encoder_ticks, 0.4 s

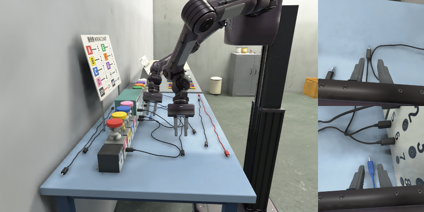R joints 47 19 -76 53 -45 0 -162, 530 -14 32, 8 54 -84, 100 -4 7, 28. L joints 77 33 -130 93 -75 -28 71, 369 338 77, -1 54 -84, 100 2 0, 28. Torso joints 915. Base. Camera 407 1150 462, 6 -95 -31, -100 -6 0
2585,2263,1181,2647,1534,2053,205,28,2921,2427,570,3102,1197,1733,2851,28,915,0,0,2048

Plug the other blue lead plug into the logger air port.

2600,2237,1130,2609,1567,2084,225,28,2922,2428,570,3104,1196,1733,2852,28,914,0,0,2048
